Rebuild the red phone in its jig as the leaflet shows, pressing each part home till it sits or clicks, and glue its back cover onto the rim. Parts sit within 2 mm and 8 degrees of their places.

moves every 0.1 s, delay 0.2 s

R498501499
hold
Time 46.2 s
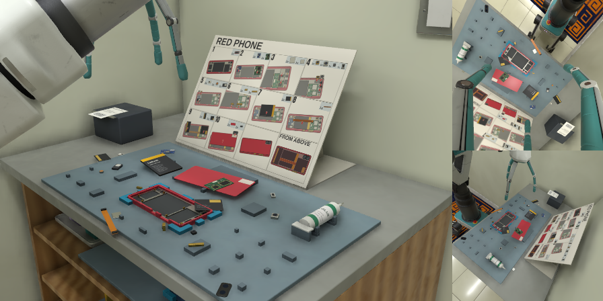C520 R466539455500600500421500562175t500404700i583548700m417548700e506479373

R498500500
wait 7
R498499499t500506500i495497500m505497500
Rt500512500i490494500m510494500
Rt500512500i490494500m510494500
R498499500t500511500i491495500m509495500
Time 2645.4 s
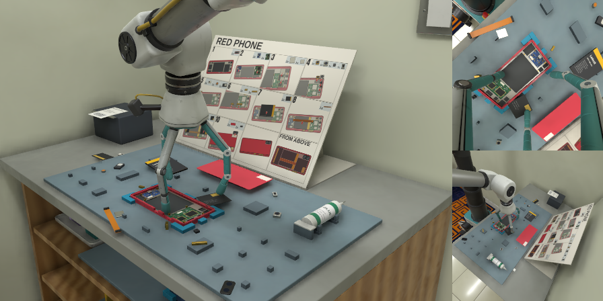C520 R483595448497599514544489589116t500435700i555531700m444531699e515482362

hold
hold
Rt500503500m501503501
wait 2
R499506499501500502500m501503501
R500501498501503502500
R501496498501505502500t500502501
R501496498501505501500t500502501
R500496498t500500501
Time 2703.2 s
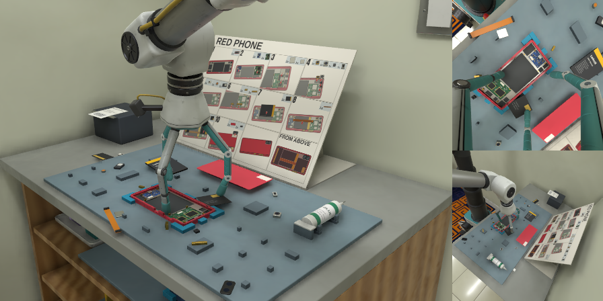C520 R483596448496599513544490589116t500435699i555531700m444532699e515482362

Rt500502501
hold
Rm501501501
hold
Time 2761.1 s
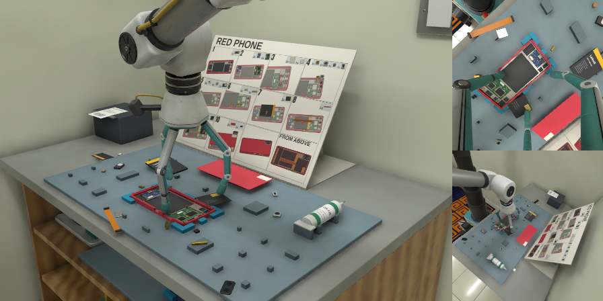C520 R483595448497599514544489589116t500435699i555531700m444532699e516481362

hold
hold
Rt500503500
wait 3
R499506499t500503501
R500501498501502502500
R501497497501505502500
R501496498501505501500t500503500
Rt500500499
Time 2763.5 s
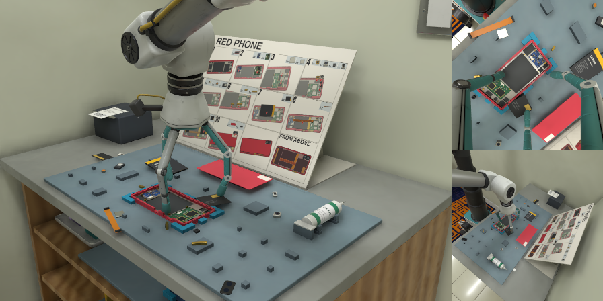C520 R483596448495599514544490589116t500435699i555531700m444532699e516481362

hold
hold
hold
Rt500502501m502501501
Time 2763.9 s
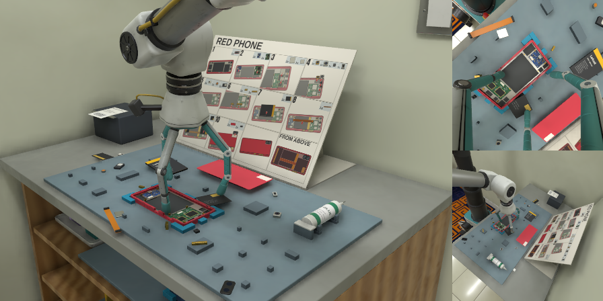C520 R483595448496599514544489589116t500435699i555531700m444532699e516481362

hold
hold
Rm502501501
Rt500502500
hold
Rt500503500
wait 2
Rm503501502
R499504498501501502500
R501498498501504502500
R501496498501505502500
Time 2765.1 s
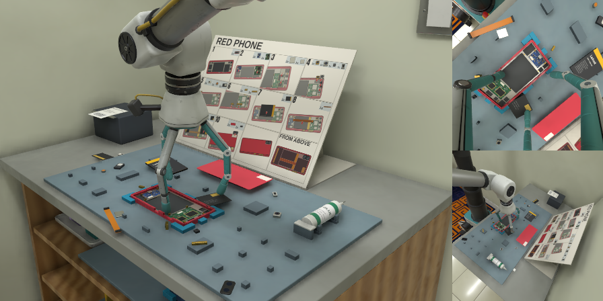C520 R483595448497599514544489589116t500436699i555531700m444532699e516481362

R501496498501504501500
R499497498t500499500m499500500
Rt500498500m498499499
hold
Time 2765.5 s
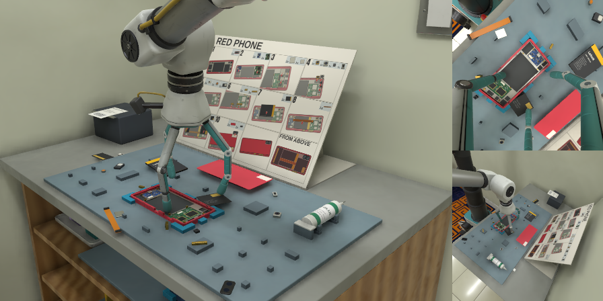C520 R484594448496599515548489587113t500438700i555531700m447533701e516481360

hold
R498505500
R498509499500500499500
R496510500500497499500
R496508501500494500500e500499509
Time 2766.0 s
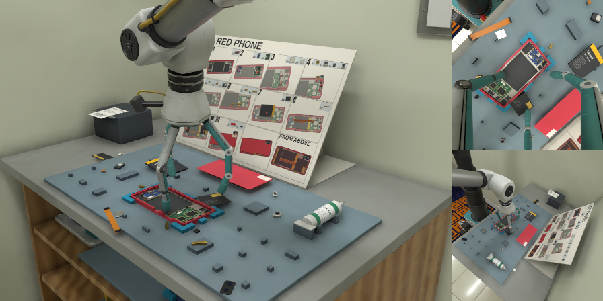C520 R484594448496599515548489587115t500436700i555531700m445532700e516481360

R496507501
hold
hold
hold
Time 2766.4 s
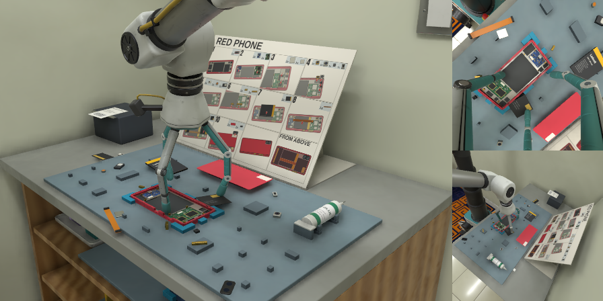C520 R483596448495599514544490589115t500436699i555531700m445532700e516481362

hold
hold
hold
hold
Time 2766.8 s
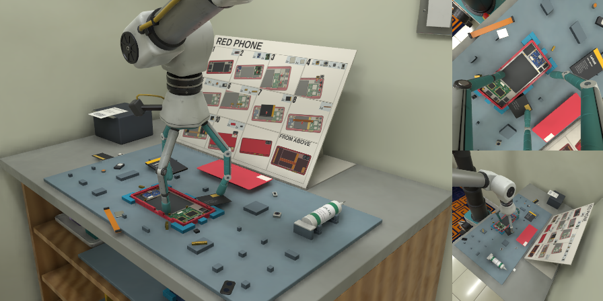C520 R483596448496599514544489589115t500436699i555531700m444532699e516480363

hold
Rm500501501
hold
Rt500501500
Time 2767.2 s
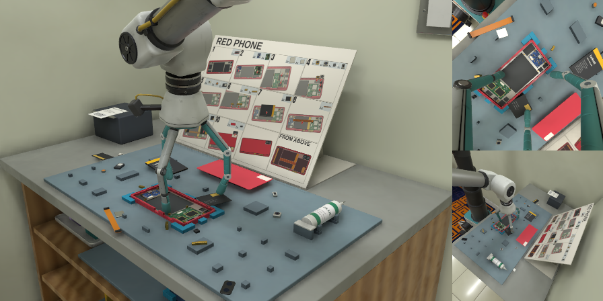C520 R483595448497599514544489589115t500435699i555531700m445532699e516481363

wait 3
Rt500501501
Rt500502501
R499506499
R500501498500502502500m499501502
R501496498500505501500
R501496498501505501500
R500496498
Rt500499499m500499499
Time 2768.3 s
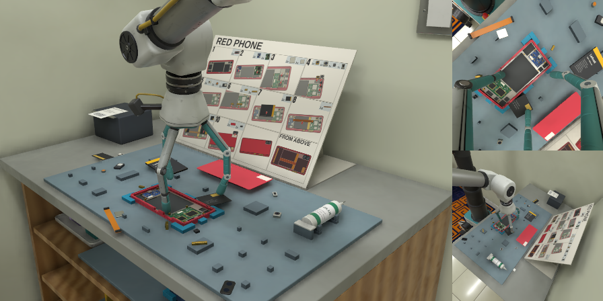C520 R484595448497599514546489588114t500437700i555531700m445533701e516480362

hold
hold
hold
R498505499
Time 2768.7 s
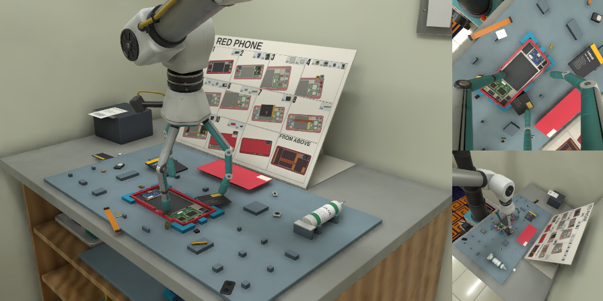C520 R484594448496599515548489587115t500437699i555531700m444532700e516480360

R497510499
R496511500500497500500
R496508502500495500500
R496507501500495500500
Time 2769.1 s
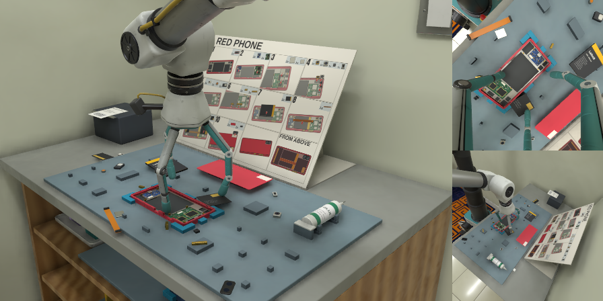C520 R484595448496599515548489587115t500436699i555531700m444532700e516481361

Rt500500501m502501500
Rm501500500
hold
R498506499
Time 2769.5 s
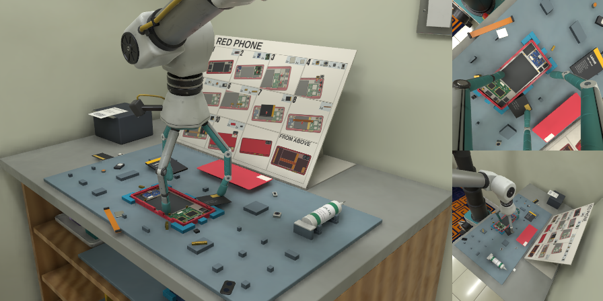C520 R483596448496599514544490589116t500435699i555531700m443532699e516481362

Rt500501501m502500500
R498506499501499501500
hold
Rm503500501
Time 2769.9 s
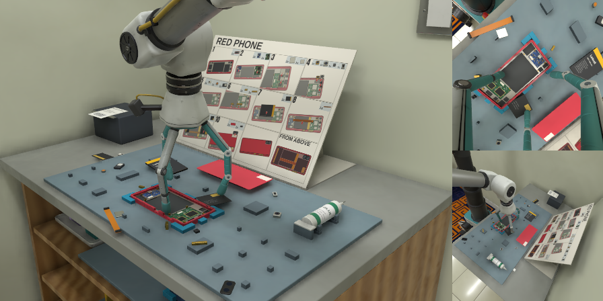C520 R483595448496599514544489589116t500435699i555531700m443532699e516481363

R498507499501500501500m503501502
Rt500502500
Rm504501502
hold
Rt500503501
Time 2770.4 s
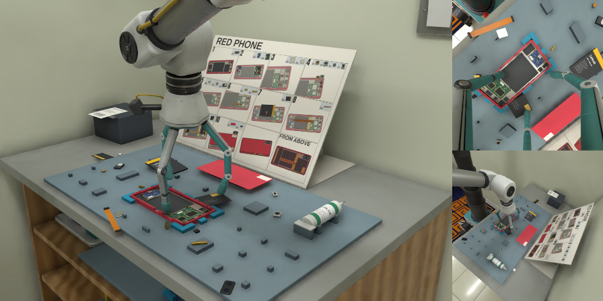C520 R483595449497599514544489589116t500435700i555531700m443532699e516481363

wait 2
Rm504501501
R498506499
R499502498501502502500t500504500m505501502
R501497497501505502500
R501496497501505501500
Rt500500499m503500500
Rt500498500m499499499
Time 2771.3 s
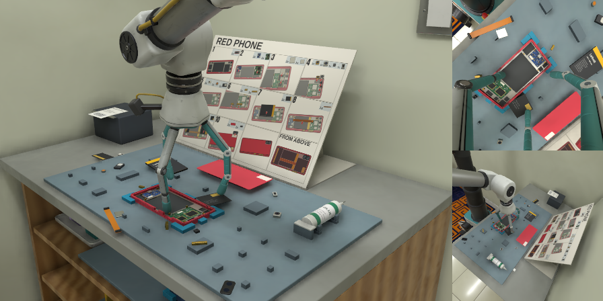C520 R484595448497599514546489588113t500438700i555531700m446533701e516481362

Rt500497500m497499499
R498500500m496499499
hold
R498502500
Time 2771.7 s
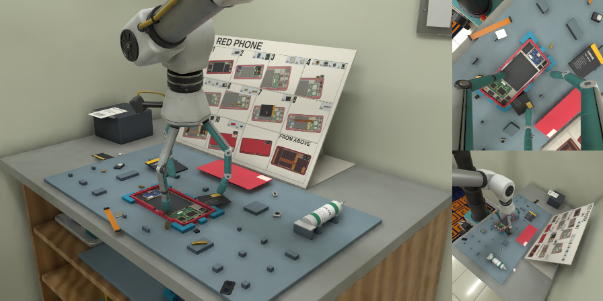C520 R484594448497599515549489587113t500437700i555531700m447532700e516481360

R498507500
R497510500500498500500
R496509501500496500500
R496507501500494500500
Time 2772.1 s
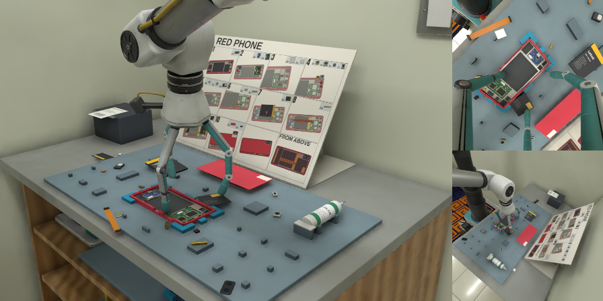C520 R484595448496599515548489587115t500436700i555531700m445532700e516481360

Rm501501500
hold
hold
hold
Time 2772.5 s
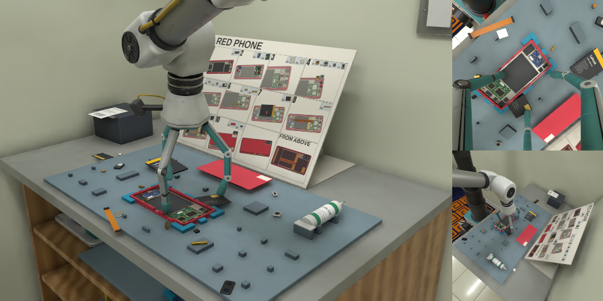C520 R483596449495599513544490589115t500436699i555531700m444532699e516481362

hold
hold
Rt500501501m501501501
hold
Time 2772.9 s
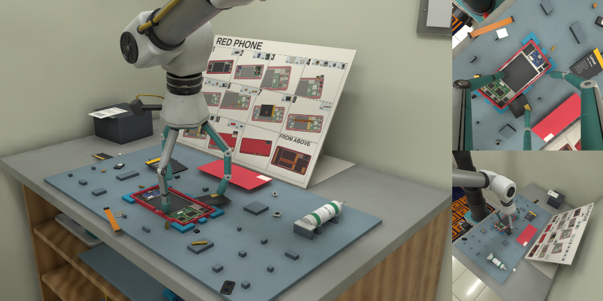C520 R483596449496599514544489589116t500435699i555531700m444531699e516481362

R498507498
hold
Rt500502500m501501502
hold
Rm501501502
hold
Rt500502501
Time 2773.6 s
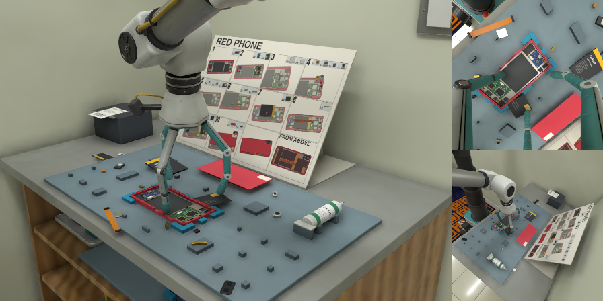C520 R483595449497599514544489589115t500435699i555531700m444532700e516481362

hold
Rm501502501
R499504498501501502500
R501499497501504502500
R501496497501506502500t500502500m501501500
hold
Rt500499500
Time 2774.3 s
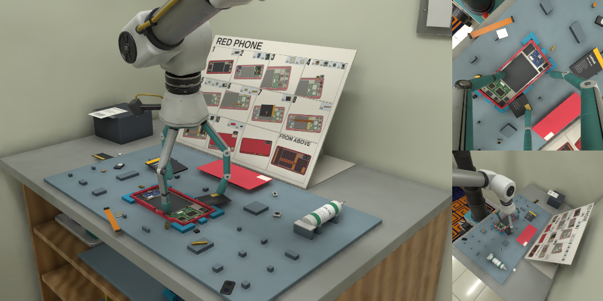C520 R483595448497599514545489589115t500436700i555531700m446533700e516481362

R498499499t500498500m499499500
hold
hold
R498505500500500499500
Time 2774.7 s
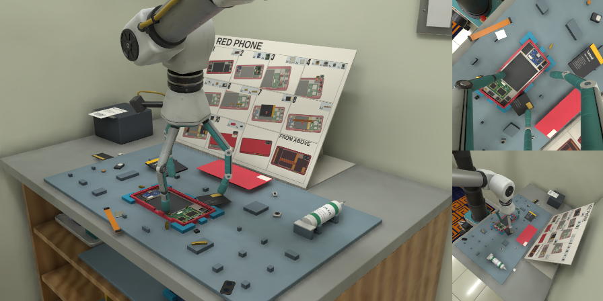C520 R484594448496599515549489587115t500436700i555531700m445533700e516481360

R498509500500499499500e499502507
R497510500500497499500e499501509
R496507502500494500500
hold
hold
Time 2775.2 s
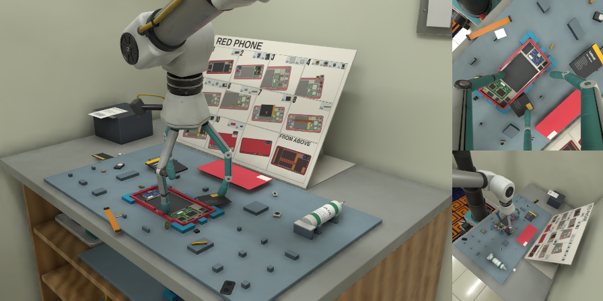C520 R484595448496599515548489587115t500436700i555531700m444532700e516481361

hold
Rt500501500
Rm501500500
hold
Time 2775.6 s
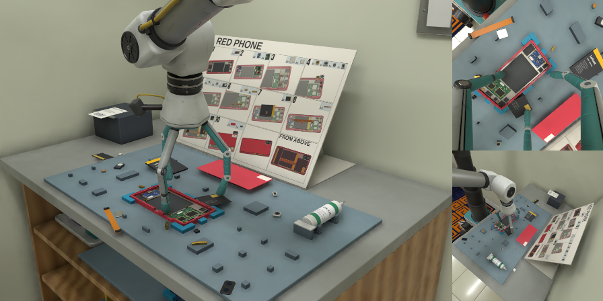C520 R483596448496599514544490589116t500435700i555531700m444532700e516480363

hold
Rt500502500
hold
hold
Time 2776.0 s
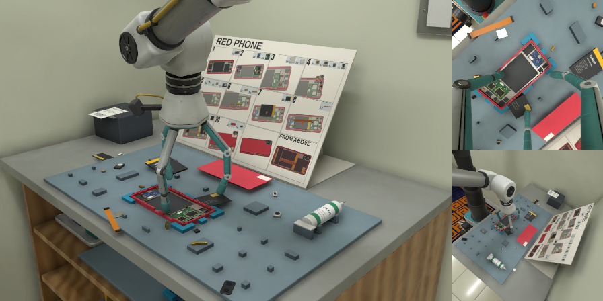C520 R483595449497599514544489589116t500435699i555531700m444532699e516480363

Rt500502501
Rt500503501
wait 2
R499507499
hold
Rm501500502
R499506499
R500501498501502501500t500503501
R501496497501505501500
R501496497
R500496498
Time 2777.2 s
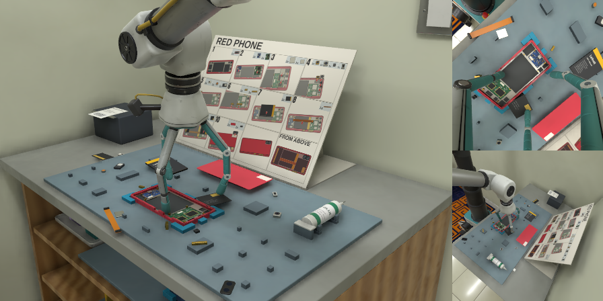C520 R483595448497599514545489589115t500436700i555531700m445532700e516480363

R499498499500501501500t500498499m499500499
hold
hold
hold
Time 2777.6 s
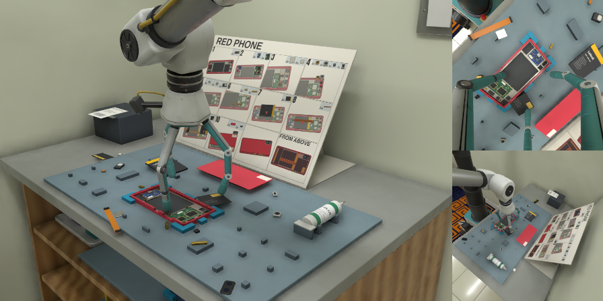C520 R484594448496599515548489587113t500438700i555531700m445532701e516480361

R497505499500500499500
R497509499501499499500
R496511500500497499500
R496508501500494500500
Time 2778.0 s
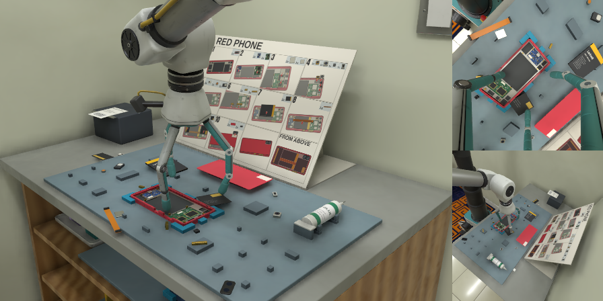C520 R484594448496599515549489587115t500436699i555531700m445532700e516480361

R496507501
hold
Rt500500501
Rm501500500
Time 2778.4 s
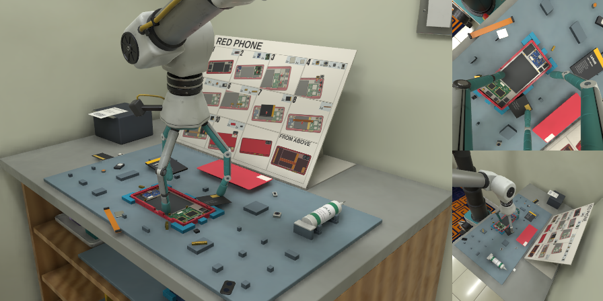C520 R483596448495599513544490589115t500436699i555531700m444532699e516481362

hold
hold
hold
Rm501500501
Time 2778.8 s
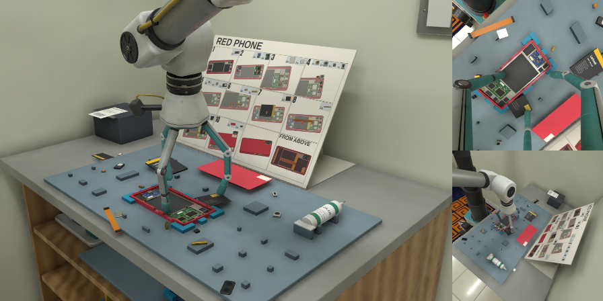C520 R483596449496599513544490589116t500435699i555531700m444532699e516481363

Rt500501501
hold
Rm501500502
Rm502500502
Rt500502500
hold
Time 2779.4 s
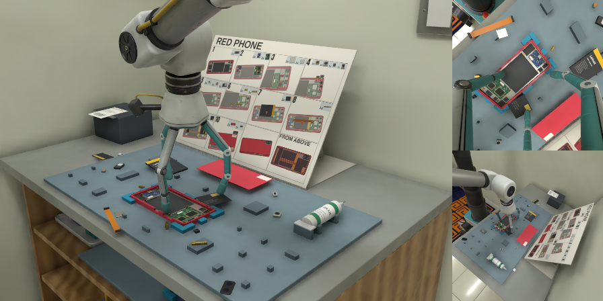C520 R483595449497599514544489589116t500435700i555531700m444532699e516481363

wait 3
R499506498t500503500
R500501498501502502500
R501497497501505502500
R501496497501505501500t500502501
Rt500500501
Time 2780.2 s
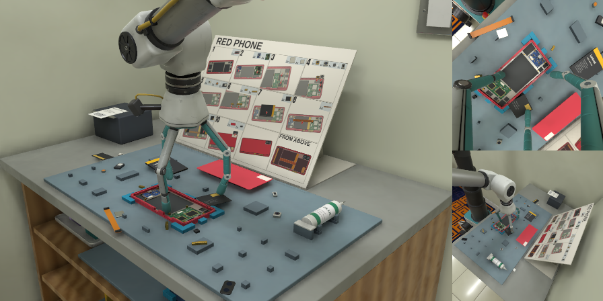C520 R484595448497599514545489589114t500437699i555531700m445533700e516481362

R498498499t500498500m499500500
R498499500m499500499
hold
Rm499500499
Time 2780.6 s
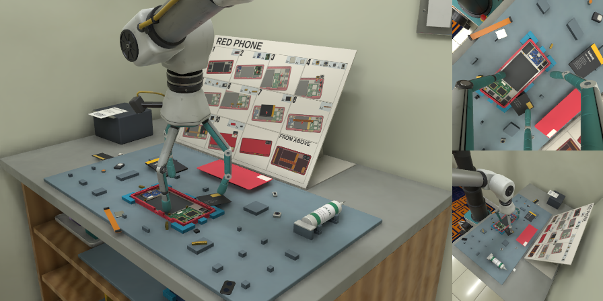C520 R484594448497599515548489587114t500437700i555531700m446532701e516481360

R498503499
R498507499
R497510500500499500500
R496509501500496500500
R496507501500494500500
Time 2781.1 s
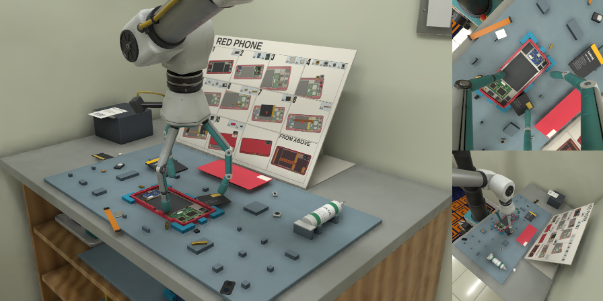C520 R484595448497599515548489587115t500436700i555531700m445532699e516481361

hold
R498506500
hold
hold
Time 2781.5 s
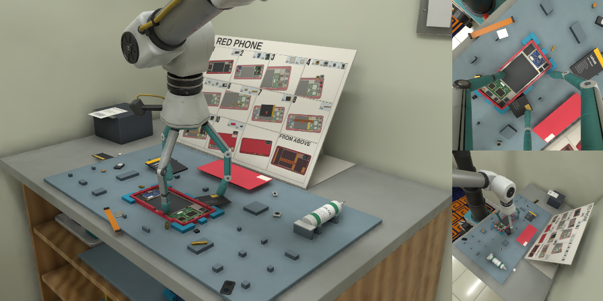C520 R483596448495599513544490589115t500436699i555531700m444532699e516481362

hold
hold
hold
hold
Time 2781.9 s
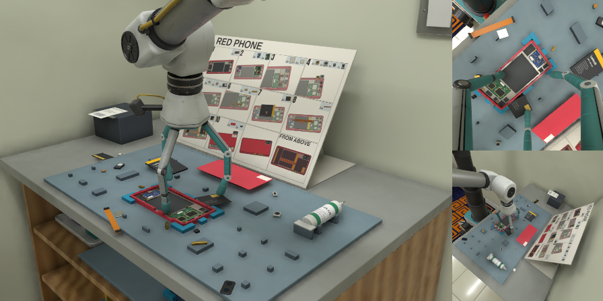C520 R483596448495599513544490589116t500435699i555531700m444532699e516481363

Rm500500501
Rt500502501
hold
hold
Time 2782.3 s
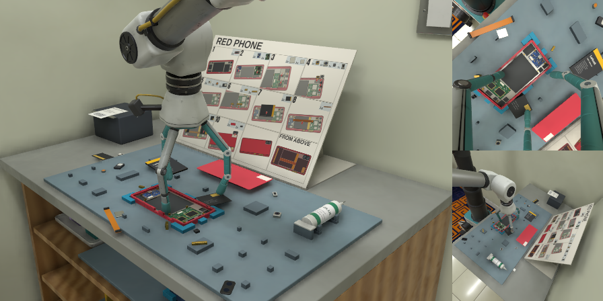C520 R483595449496599514544489589116t500435699i555531700m444532699e516481362

hold
Rm500500502
Rt500503500
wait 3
Rt500503501
hold
Rt500504501
Rt500504500m500501500
hold
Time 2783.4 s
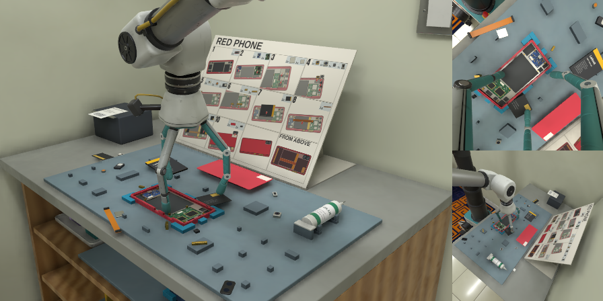C520 R483595448497599514544489589115t500436700i555531700m445532699e516481362

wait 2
R500500498501503502500
R501495497501505502500
R501494498m499500501
R499496498t500499500
R498499499500501500500t500497500m500499500
